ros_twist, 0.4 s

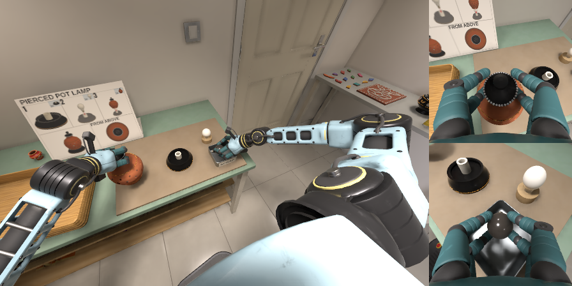R 493 -324 60, 60 43 -68, 58 -81 0, 22, tips 19 -20 130, 19 18 130, -19 19 131, -19 -20 131. L 584 62 197, 71 -33 -62, -42 -91 0, 32, tips 19 24 131, 19 -24 131, -19 -28 132, -19 28 132. Base. Camera 120 -45 629, 55 -37 -75, -55 -83 0

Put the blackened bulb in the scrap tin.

right_twist: {linear: {x: 0.000, y: 0.001, z: -0.001}, angular: {x: 0.00, y: 0.00, z: 0.00}}
right_gripper: {position: 0.007}
right_thumb: {thumb_x: 0.000, thumb_y: -0.010, thumb_z: 0.004}
right_index: {index_x: 0.000, index_y: 0.014, index_z: 0.006}
right_middle: {middle_x: 0.000, middle_y: 0.013, middle_z: 0.009}
right_ring: {ring_x: 0.000, ring_y: -0.015, ring_z: 0.006}
left_twist: {linear: {x: 0.000, y: 0.000, z: 0.000}, angular: {x: 0.00, y: 0.00, z: 0.00}}
left_gripper: {position: 0.032}
left_thumb: {thumb_x: 0.000, thumb_y: 0.000, thumb_z: 0.000}
left_index: {index_x: 0.000, index_y: 0.000, index_z: 0.000}
left_middle: {middle_x: 0.000, middle_y: 0.000, middle_z: 0.000}
left_ring: {ring_x: 0.000, ring_y: 0.000, ring_z: 0.000}
cmd_vel: {linear: {x: 0.000, y: 0.000}, angular: {z: 0.000}}
